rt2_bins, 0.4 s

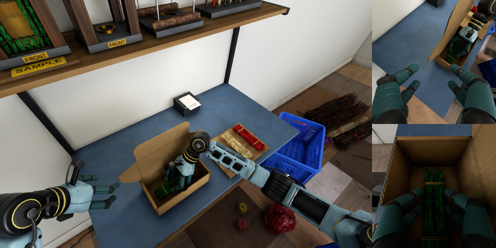R 560 -32 39, 0 60 -80, 100 0 0, 38, tips 19 -27 131, 19 27 131, -19 28 132, -19 -28 131. L 581 181 240, 29 -52 -80, -82 -57 8, 57, tips 19 37 131, 19 -37 131, -19 -37 131, -19 37 131. Base. Camera 271 112 743, 55 -40 -74, -58 -81 0

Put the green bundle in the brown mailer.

0 128 128 127 128 128 128 116 128 127 128 128 129 128 128 138 130 128 118 130 128 128 128 128 128 128 124 128 128 128 128 128 128 128 128 128 128 128 128 128 128 128
